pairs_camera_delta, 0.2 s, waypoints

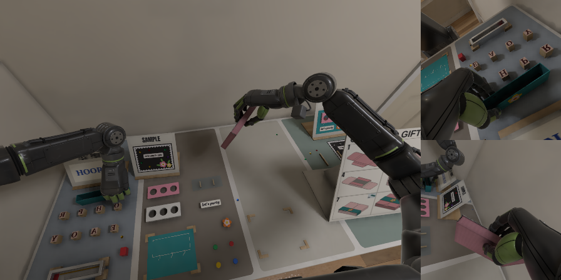R 107 -60 576, -29 58 76, -84 -54 8, 14, tips 16 37 123, 20 66 125, 4 66 124, -12 65 122, -28 65 109. L -330 178 626, -20 54 82, -15 -84 52, 19, tips 16 -28 124, 20 -62 126, 4 -61 125, -12 -59 121, -28 -59 109. Base. Head -7 49. Camera 1424, 0 -65 -76

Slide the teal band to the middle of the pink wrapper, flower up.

R: position x=-7 y=-5 z=-8 rotation rx=-2.1 ry=-1.9 rz=+0.9 grip=-14 thumb thumb_x=+0 thumb_y=+23 thumb_z=-10 index index_x=+0 index_y=-19 index_z=-7 middle middle_x=+1 middle_y=-5 middle_z=-2 ring ring_x=+0 ring_y=-4 ring_z=-1 little little_x=+0 little_y=+0 little_z=+0 | L: position x=+0 y=+1 z=+1 rotation rx=+0.0 ry=+0.1 rz=-0.1 grip=-15 thumb thumb_x=+0 thumb_y=-24 thumb_z=-8 index index_x=+0 index_y=+15 index_z=-5 middle middle_x=+0 middle_y=+6 middle_z=-2 ring ring_x=+1 ring_y=+4 ring_z=-1 little little_x=+0 little_y=+0 little_z=+0 | base forward=+0 left=+0 turn_left=+0.0
